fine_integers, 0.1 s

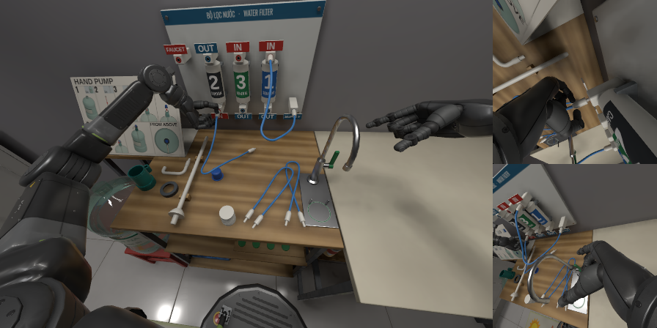R 525 -157 245, -28 81 -52, 95 15 -28, 72, tips 15 -12 123, 15 106 124, 6 44 74, -10 40 66, -21 39 60. L 637 294 150, 46 -83 -31, 7 -32 95, 8, tips 19 -30 106, 18 -61 108, 6 -45 62, -11 -44 55, -22 -42 51. Base. Head 18 39. Camera 175 27 481, 61 24 -75, 30 -95 -6
52497,-15702,24481,-15266,-15316,-5286,7185,1512,-1228,12299,1528,10558,12374,604,4356,7433,-1006,3997,6646,-2118,3894,5985,63653,29442,15025,18700,3873,4059,835,1878,-2973,10615,1800,-6088,10760,603,-4528,6223,-1052,-4364,5522,-2203,-4171,5057,0,0,0,3124,6815

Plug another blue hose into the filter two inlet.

52517,-15713,24470,-15261,-15310,-5295,7159,1492,-1200,12307,1557,10566,12420,570,4312,7438,-1009,4001,6618,-2167,3898,5959,63431,29326,15037,18700,3875,4039,753,1878,-3059,10526,1782,-6050,10740,600,-4531,6216,-1071,-4382,5497,-2189,-4234,5047,-13,-2,2,3115,6812
